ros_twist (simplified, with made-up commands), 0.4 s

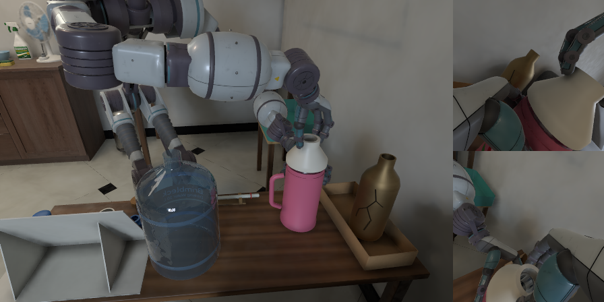R 751 231 326, -1 0 -100, 3 100 0, 54, tips 21 19 153, 30 94 154, 6 94 154. L 745 245 185, 55 -77 -33, -81 -58 0, 110, tips 22 9 153, 29 -122 155, 6 -122 155. Camera 1177 -388 696, -70 51 -50, 60 80 -2

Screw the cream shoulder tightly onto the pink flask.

right_twist: {linear: {x: 0.003, y: 0.001, z: -0.025}, angular: {x: 0.00, y: 0.00, z: 0.00}}
right_gripper: {position: 0.040}
right_thumb: {thumb_x: 0.000, thumb_y: 0.000, thumb_z: 0.000}
right_index: {index_x: 0.000, index_y: 0.000, index_z: 0.000}
right_middle: {middle_x: 0.000, middle_y: 0.000, middle_z: 0.000}
left_twist: {linear: {x: 0.000, y: 0.000, z: 0.000}, angular: {x: 0.00, y: 0.00, z: 0.00}}
left_gripper: {position: 0.096}
left_thumb: {thumb_x: 0.000, thumb_y: 0.000, thumb_z: 0.000}
left_index: {index_x: 0.000, index_y: 0.000, index_z: 0.000}
left_middle: {middle_x: 0.000, middle_y: 0.000, middle_z: 0.000}
